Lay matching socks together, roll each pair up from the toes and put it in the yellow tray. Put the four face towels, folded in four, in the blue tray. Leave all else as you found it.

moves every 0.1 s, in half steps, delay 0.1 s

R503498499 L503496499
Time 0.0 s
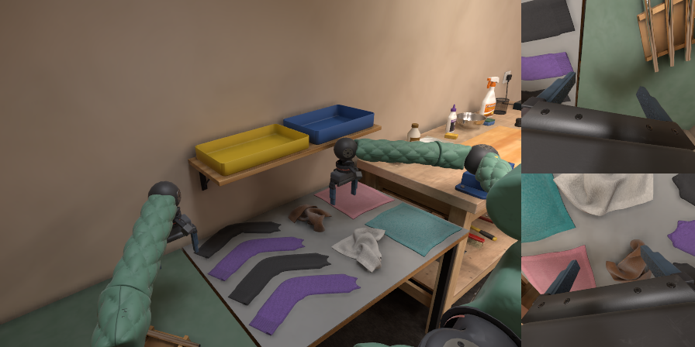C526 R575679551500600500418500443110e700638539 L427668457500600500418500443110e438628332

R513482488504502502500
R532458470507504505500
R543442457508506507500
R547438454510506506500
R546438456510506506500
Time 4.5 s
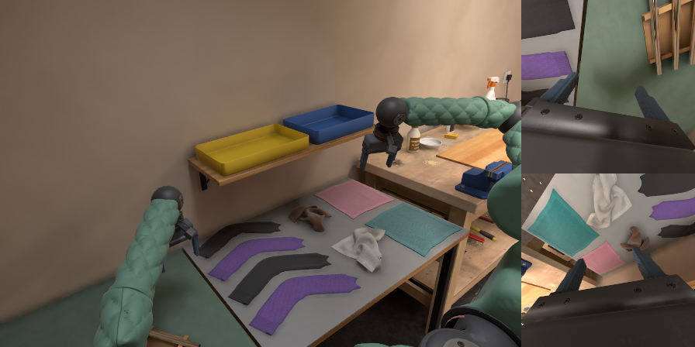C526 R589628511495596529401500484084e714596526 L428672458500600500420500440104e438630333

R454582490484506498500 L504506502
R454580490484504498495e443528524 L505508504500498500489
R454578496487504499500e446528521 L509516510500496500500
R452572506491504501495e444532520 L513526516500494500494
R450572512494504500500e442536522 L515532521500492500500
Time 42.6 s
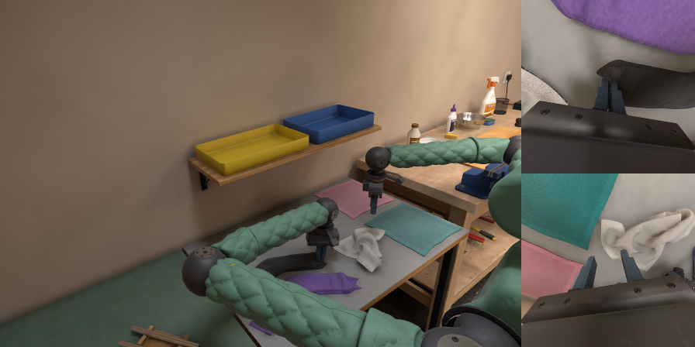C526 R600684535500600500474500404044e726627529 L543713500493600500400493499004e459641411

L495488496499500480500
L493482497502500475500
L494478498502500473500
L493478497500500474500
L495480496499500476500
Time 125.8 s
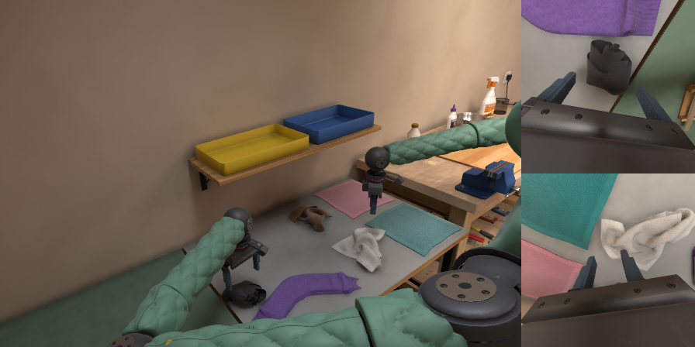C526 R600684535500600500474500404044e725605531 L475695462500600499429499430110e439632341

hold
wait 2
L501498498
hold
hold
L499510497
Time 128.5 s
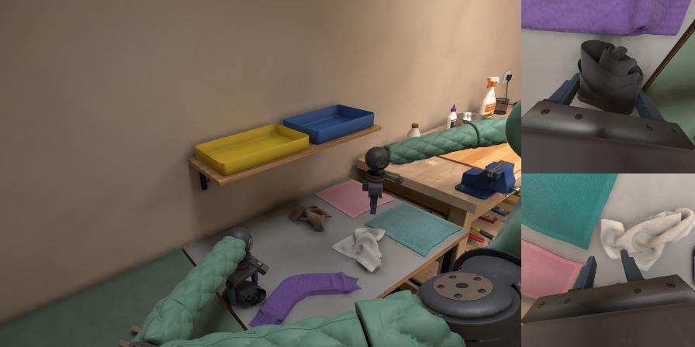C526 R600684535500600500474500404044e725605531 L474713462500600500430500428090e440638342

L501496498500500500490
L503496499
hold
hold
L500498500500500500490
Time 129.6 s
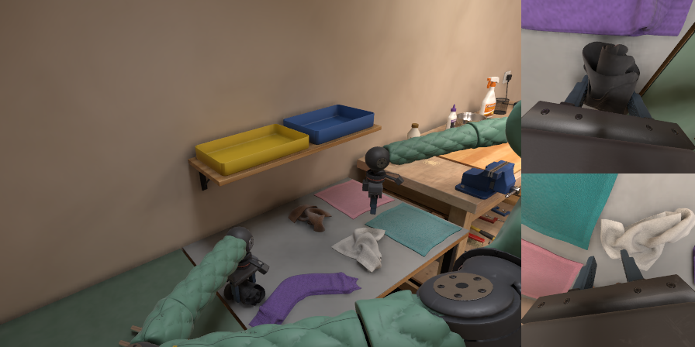C526 R600684535500600500474500404044e725605531 L475713463500600500430500428060e440639342

hold
hold
L501498498500500500490
hold
L503498499
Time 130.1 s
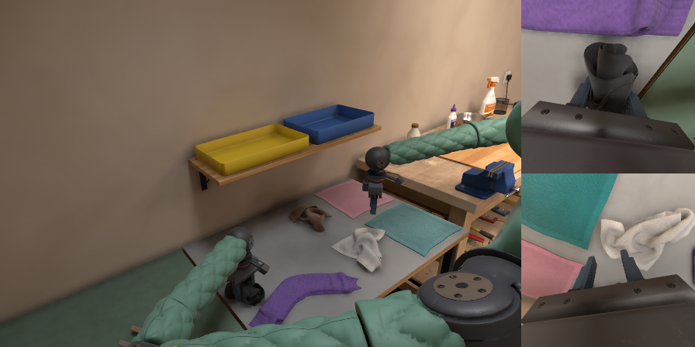C526 R600684535500600500474500404044e725605531 L475713463500600500430500428051e440639342

hold
L501496498500500500490
L500496500
hold
L503498499
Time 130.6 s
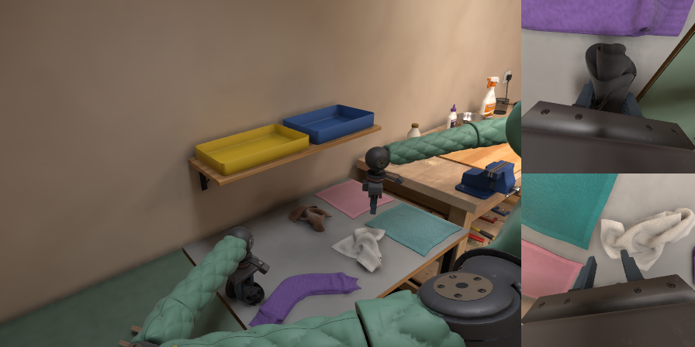C526 R600684535500600500474500404044e725605531 L475713463500600500430500428041e440639342

L501498498500500500490
L501498498
L503498499500500500497
hold
hold
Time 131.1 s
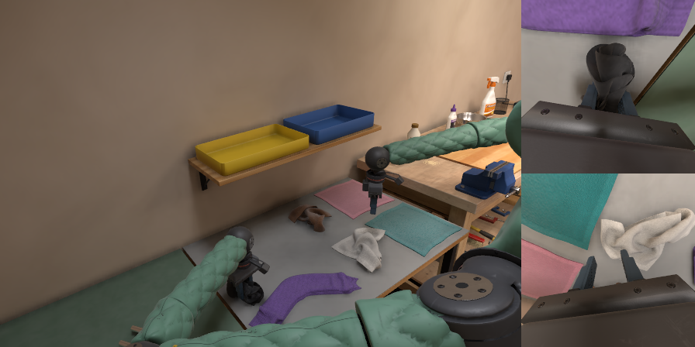C526 R600684535500600500474500404044e725605531 L475713463500600500430500428030e441639343

L501498498500500500490
hold
L501498498500500500490
L503498499502500501490
L503498499502500501490
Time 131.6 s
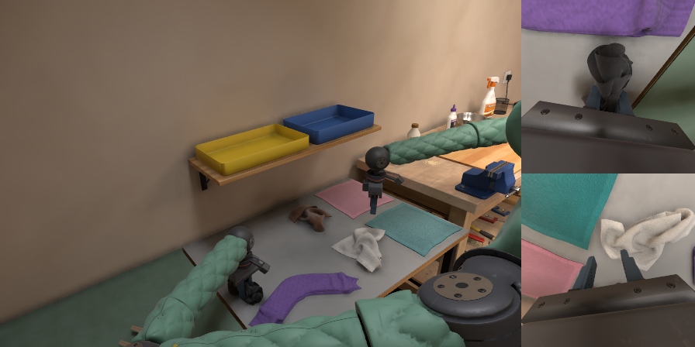C526 R600684535500600500474500404044e725605531 L475713463500600500430500428021e441639343

L501498498500500500490
L501498498500500500490
hold
hold
hold
L502490501
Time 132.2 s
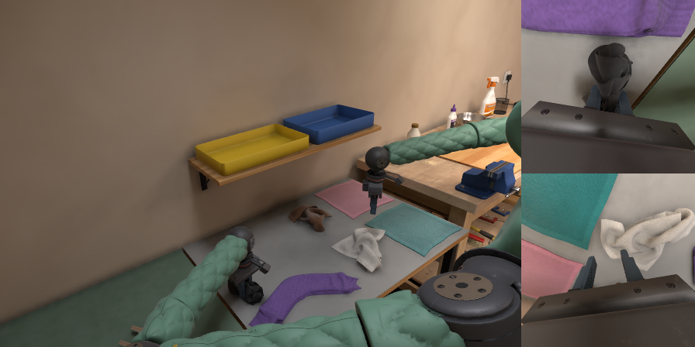C526 R600684535500600500474500404044e725605531 L475713463500600500430500428020e441639343

L503480503
L504474506
L502474505
L502474505
L504472506
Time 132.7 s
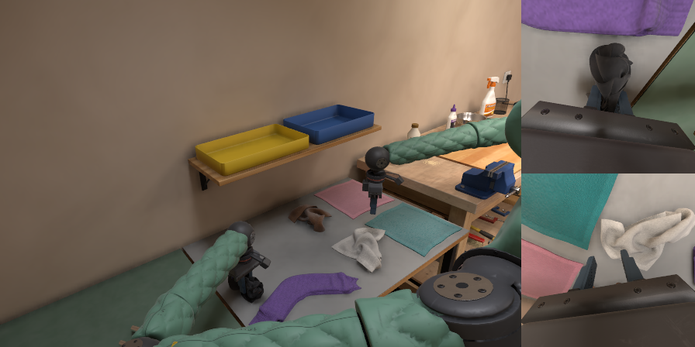C526 R600684535500600500474500404044e725605531 L476709465500600500430500428020e440638344

L505470504
L503472503
L502478501
hold
hold
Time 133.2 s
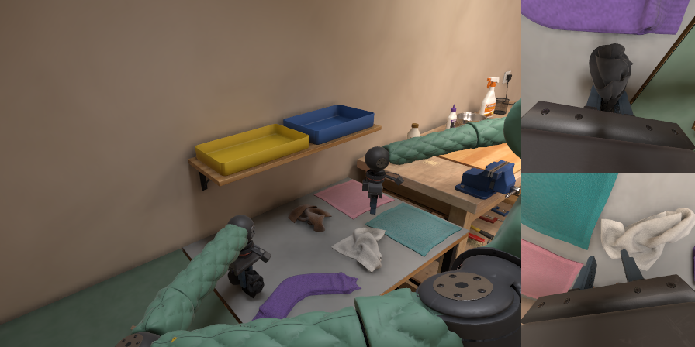C526 R600684535500600500474500404044e725605531 L477705467500600500430500428020e440637346

L502488496
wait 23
R464496488500488504507
R427496477501476509514
R409496469501472509500
R413498471501472509507e418504527
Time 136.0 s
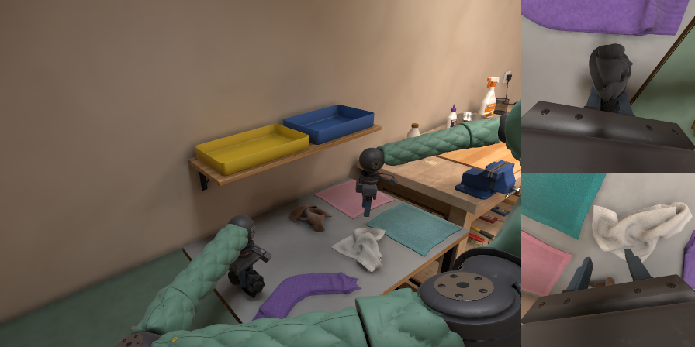C526 R590683533496600500485499401058e719606533 L477705467500600500430500428020e440637346

R414498472500472511500e419504523
R413496471500472511508
R415496470500472511500
R414494472500472511507
R414496474500472511500e412512514
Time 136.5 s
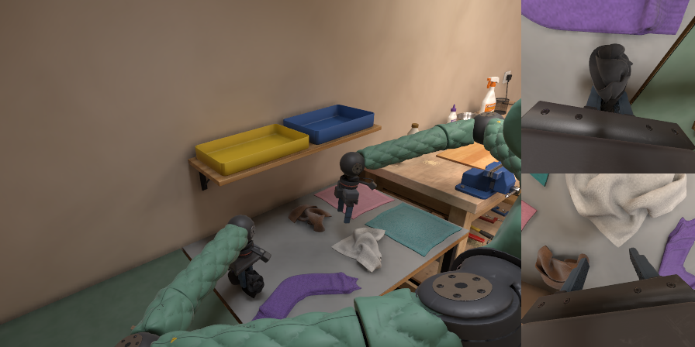C526 R567683526488599497510499401080e700607539 L477705467500600500430500428020e440637346

R413498471500472511504e416510511
R412508466500476511500e412518510 Le500498511
R418522462498482510504e413528506
R417524460498482510500
R419526461496482509504
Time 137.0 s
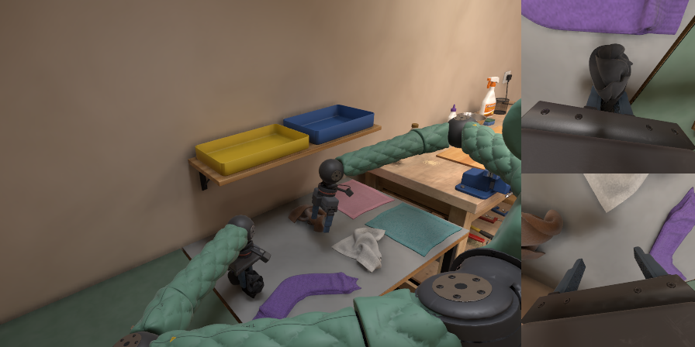C526 R544687517481598493532499405088e679610541 L476705466500600500430500428020e440636346

R416526462496484509500
R416528462495484511504e416540494
R419526461495484511500e419538491
R421526461496484509504e417540488
R419528461498484510500e414542484
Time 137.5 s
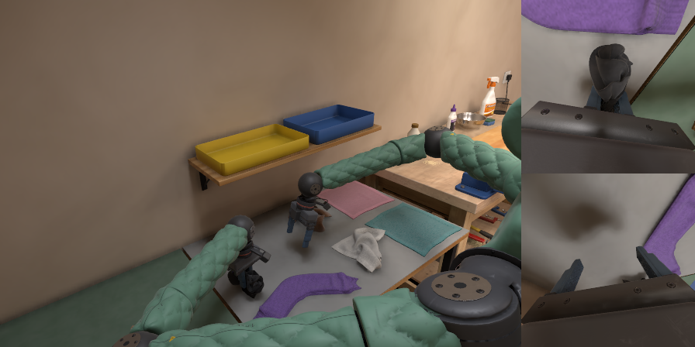C526 R521695507474596485546499411100e659617541 L476705466500600500430500428020e440636346

R424524465498484510500e419540482
R453512477
R487502490498496504500
hold
hold
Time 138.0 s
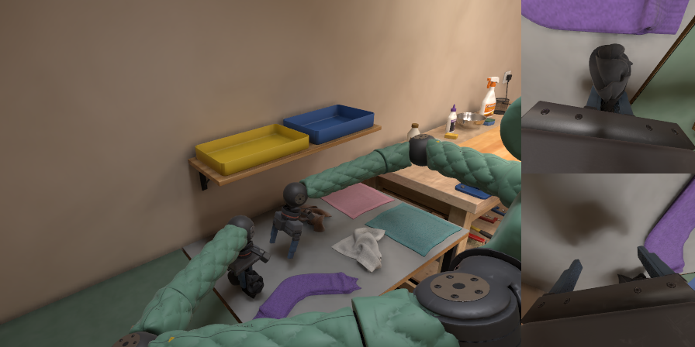C526 R507699501471594481554500416100e645624538 L476705466500600500430500429020e440636346

R503496499
hold
hold
R504496502
hold
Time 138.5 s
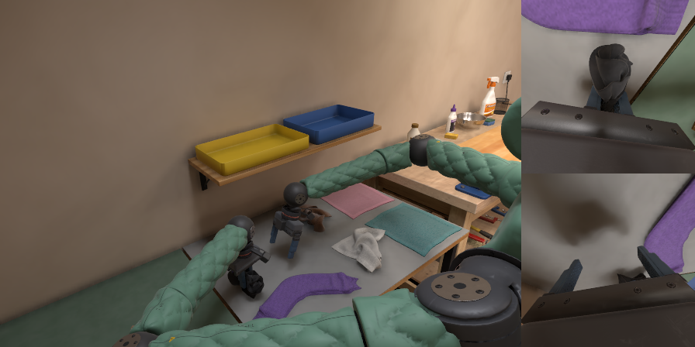C526 R507699501471594481554500416100e645624538 L476705466500600500430500428020e440636346

R504496500
hold
hold
L502482501
L502476505
L501472507
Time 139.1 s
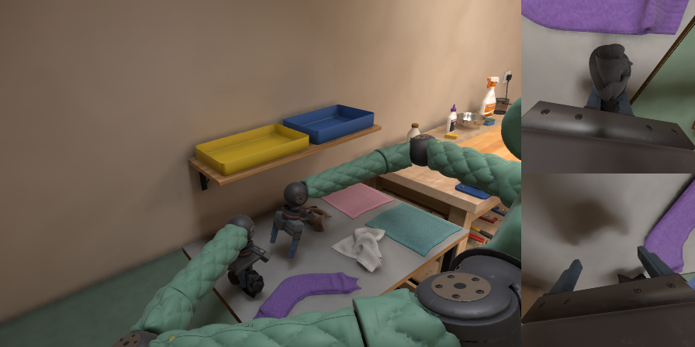C526 R508699502471594481554500416100e646624538 L477704467500600500430500429020e440636346

L501470507
hold
L502480501
hold
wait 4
L502478501
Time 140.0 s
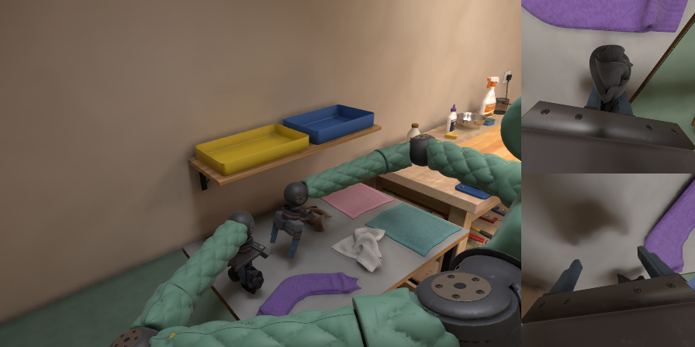C526 R508699502471594481554500416100e646624538 L476702468500600499430500429019e440635348

L501472503
L500468504
L501468503
hold
hold
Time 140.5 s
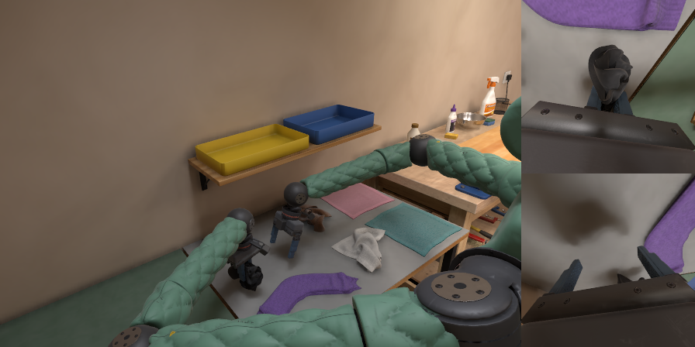C526 R508699502471594481554500416100e646624538 L476700469500600499430500429019e440635348

L503480499
hold
hold
hold
hold
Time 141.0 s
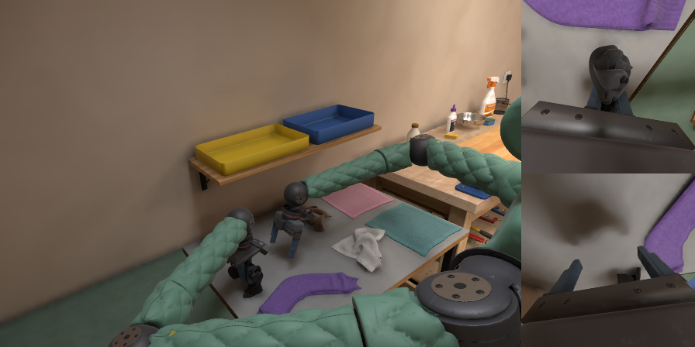C526 R508699502471594481554500416100e646624538 L476700469500600499430500428019e440635348

L503474499
L502468501
L502464501
L502464501
L502456501
hold
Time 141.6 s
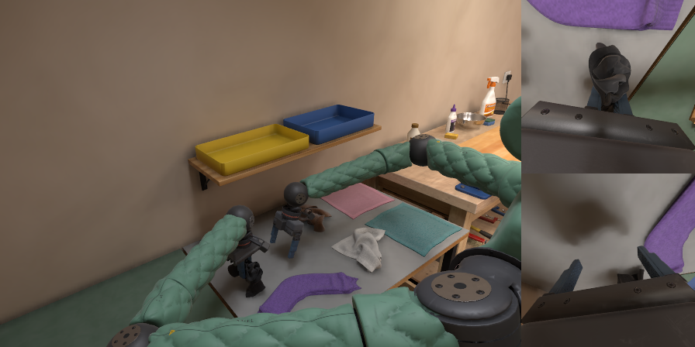C526 R508699502471594481554500416100e646624538 L476698470500600500430500429018e440634349

hold
hold
hold
hold
L503468497
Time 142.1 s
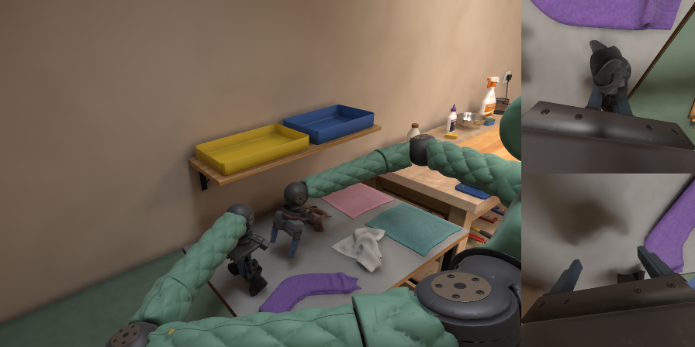C526 R508699502471594481554500416100e646624538 L476696470500600500430500429018e440633349

L503462497
L501460498
L501462498
hold
hold
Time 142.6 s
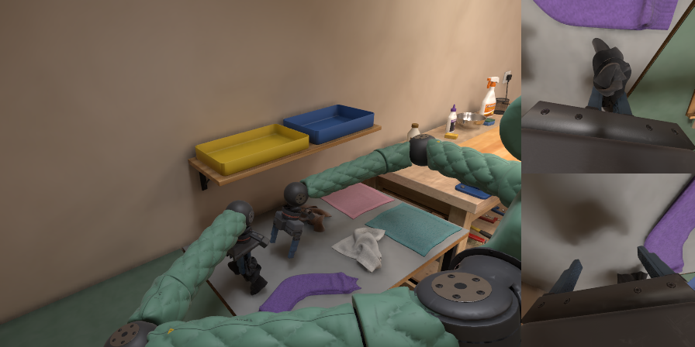C526 R508699502471594481554500416100e646624538 L476693470500600500430500428017e440632348

hold
hold
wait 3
R489494489501500498490 L498486495510500491500
R478492480504500495480 L493496491519500480500
R468490472504500495500 L486502486526500474500e501516440
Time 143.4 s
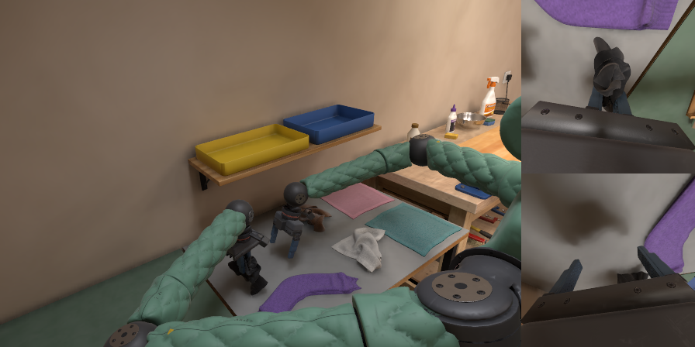C526 R507699501472594481554500416100e644623538 L476693470502600502430503429017e440633347

R469488476504500495470 L486504488528500475500e504520443
R470490477504500495500 L487508490527498476500e506524444
R470492477504502495492 L489510491525498476500e507522447
R464502472502502494500 L489512491525500476500e507520451
R455508467502500496493 L489512491525500476500e508520458
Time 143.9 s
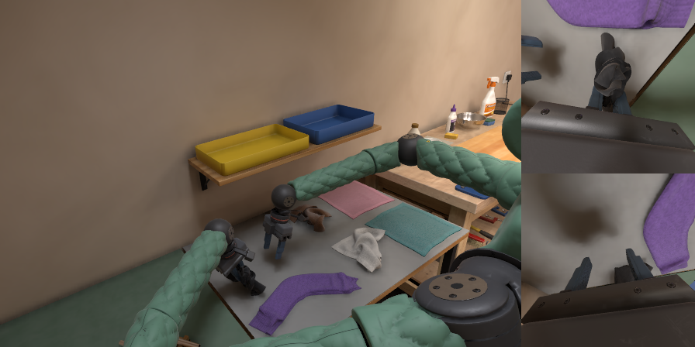C526 R498697495476596485554500416062e632621535 L473697467524594524434534432016e440637329

R450514463503500497500 L489514491524500477500e509524461
R450514463503500497492 L487512490524500477500e510522465
R452514463503500497500 L489514489524500477500e510522470
R452514463503500497493 L489514489524498477500e511524474
R450514463503500497500 L489516489524498477500e512530475
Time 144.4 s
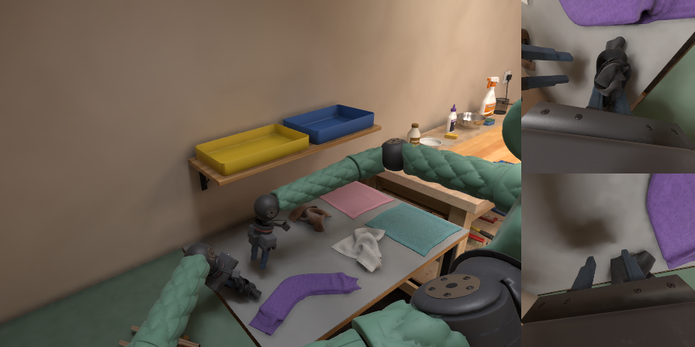C526 R485702486480597487554500416047e615623528 L469702465542581542443559443016e442640317

R454512464502500496500 L489514491524498479500e512532481
R472506478 L492506493516498487500e507522492
R492500493 Le502514505
R504494502502500501500
hold
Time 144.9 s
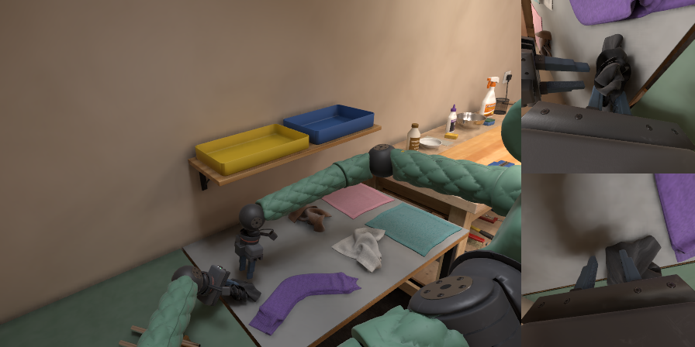C526 R475705479483598488554499416040e604624522 L467706463552567553453574452016e444644310

L501496498
hold
hold
hold
hold
